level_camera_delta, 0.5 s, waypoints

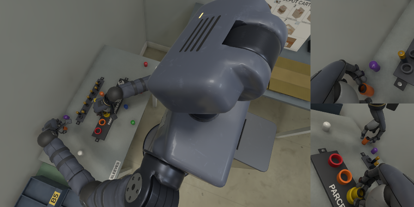R -287 870 257, -1 100 0, -99 -1 -16, 19, tips 15 28 124, 24 63 126, 6 62 125, -10 43 56, -22 41 51. L -522 881 169, 0 100 0, 70 0 -72, 35, tips 15 -21 124, 24 -72 125, 6 -72 125, -10 -40 66, -22 -39 59. Base. Camera 1777, 0 94 34, 100 0 0

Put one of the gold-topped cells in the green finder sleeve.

R490465509500501500517t500492500i500509500m500510500r500499505l500499504 L500500500500500500499t500500500i500500500m500500500r500500500l500500500
